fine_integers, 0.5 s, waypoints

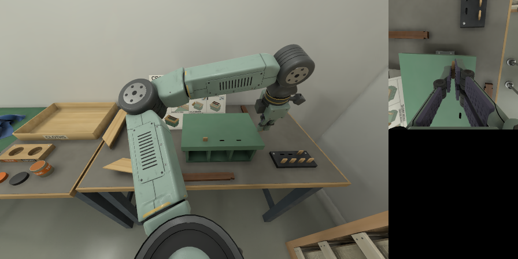R 596 -298 1008, 22 -18 -96, -97 4 -23, 5. Base. Camera 238 -7 1351, 72 -6 -69, -8 -100 0
59619,-29800,100796,-21014,22416,-4431,492,0,0,0

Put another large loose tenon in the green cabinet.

59956,-17975,101587,-21320,22619,-1615,0,9,-4,-1
